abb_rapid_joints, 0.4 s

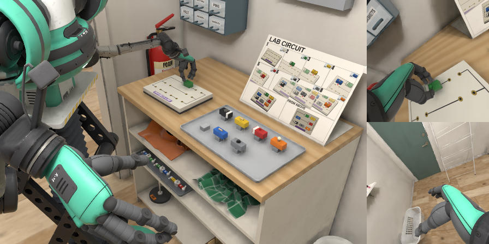R joints -8 17 57 140 48 -91 69, 348 -446 425, 71 48 -51, 43 -87 -23, 96, tips 15 -12 123, 21 106 124, 4 106 125, -13 107 122, -28 104 102. L joints -21 22 38 93 19 -53 19, 285 613 73, 0 0 -100, -66 -75 0, 22, tips 15 -28 124, 25 -65 126, 5 -66 125, -10 -43 56, -22 -42 51. Torso joints 407. Base. Camera 434 -776 766, -10 83 -56, 99 11 -2
T_ROB_R: MoveAbsJ [-7.8,16.6,56.9,139.7,48.2,-90.9,68.8], vmax, fine, tool0;
T_ROB_R: g_MoveTo 96.0;
T_ROB_R: Set_thumb [14.9,-12.0,123.1];
T_ROB_R: Set_index [21.1,105.6,124.2];
T_ROB_R: Set_middle [3.9,106.3,125.3];
T_ROB_R: Set_ring [-12.5,106.7,121.6];
T_ROB_R: Set_little [-28.1,104.4,102.2];
T_ROB_L: MoveAbsJ [-20.6,22.5,38.5,93.0,19.2,-53.4,18.8], vmax, fine, tool0;
T_ROB_L: g_MoveTo 22.3;
T_ROB_L: Set_thumb [14.7,-28.3,124.0];
T_ROB_L: Set_index [24.6,-65.4,125.5];
T_ROB_L: Set_middle [5.2,-65.9,125.2];
T_ROB_L: Set_ring [-10.3,-43.1,56.1];
T_ROB_L: Set_little [-22.0,-41.9,51.2];
Set_torso [406.8];
Set_base [0.0,0.0,0.0];

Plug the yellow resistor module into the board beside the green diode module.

T_ROB_R: MoveAbsJ [-7.8,16.6,56.9,139.6,48.2,-90.8,68.7], vmax, fine, tool0;
T_ROB_L: MoveAbsJ [-20.1,19.8,37.7,103.7,20.0,-60.2,22.4], vmax, fine, tool0;
T_ROB_L: g_MoveTo 53.3;
T_ROB_L: Set_thumb [14.6,-11.3,123.8];
T_ROB_L: Set_index [23.7,-82.0,125.3];
T_ROB_L: Set_middle [6.2,-83.7,125.2];
T_ROB_L: Set_ring [-10.3,-41.9,60.2];
T_ROB_L: Set_little [-22.0,-41.2,54.8];
